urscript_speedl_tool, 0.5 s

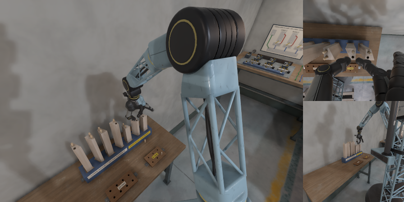R -99 648 628, -2 99 11, 74 -6 67, 13, tips 0 -20 175, 30 116 164, 0 16 177, -30 114 166. Base. Camera 908, 0 64 77, 100 0 0

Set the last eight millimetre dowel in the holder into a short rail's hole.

speedl(in_tool([0.004, 0.002, -0.024, -0.02, -0.15, -0.01]), a=5)
rq_move(255)
set_thumb([0.000, 0.018, 0.002])
set_index([0.000, 0.006, -0.006])
set_middle([0.000, -0.014, 0.002])
set_ring([0.000, 0.007, -0.006])
set_base([0.000, 0.000, 0.000])
